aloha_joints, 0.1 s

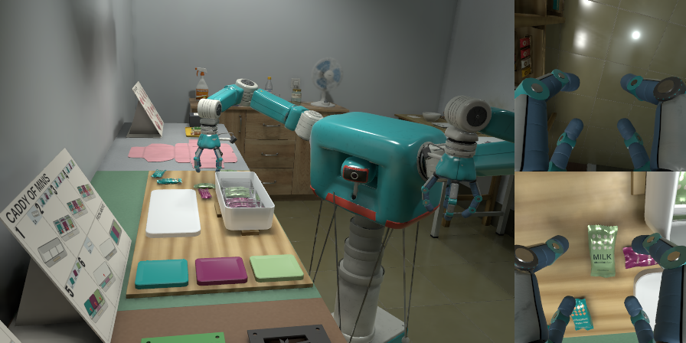R joints 103 92 -94 108 107 -81 22, 439 -407 872, 1 1 -100, 98 21 1, 81, tips 0 -47 123, 47 0 123, 0 47 123, -48 0 123. L joints 96 110 -65 116 -63 104 -116, 335 443 990, 0 0 -100, -85 -52 0, 57, tips 0 35 123, 35 0 123, 0 -35 123, -35 0 123. Torso joints 285. Base. Camera 1208 865 1323, -59 -75 -30, -80 60 5
[1.669, 1.917, -1.127, 2.030, -1.093, 1.810, -2.021, 0.45, 0.000, 0.035, 0.123, 0.035, 0.000, 0.123, 0.000, -0.035, 0.123, -0.035, 0.000, 0.123, 1.795, 1.604, -1.638, 1.891, 1.860, -1.418, 0.393, 0.64, 0.000, -0.047, 0.123, 0.047, 0.000, 0.123, 0.000, 0.047, 0.123, -0.048, 0.000, 0.123, 0.285, 0.000, 0.000, 0.000]

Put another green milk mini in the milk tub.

[1.668, 1.917, -1.127, 2.030, -1.094, 1.809, -2.022, 0.45, 0.000, 0.034, 0.123, 0.035, 0.000, 0.123, 0.000, -0.035, 0.124, -0.035, 0.000, 0.123, 1.747, 1.593, -1.671, 1.905, 1.818, -1.341, 0.399, 0.65, 0.000, -0.048, 0.123, 0.048, 0.000, 0.123, 0.000, 0.048, 0.123, -0.048, 0.000, 0.123, 0.285, 0.000, 0.000, 0.000]
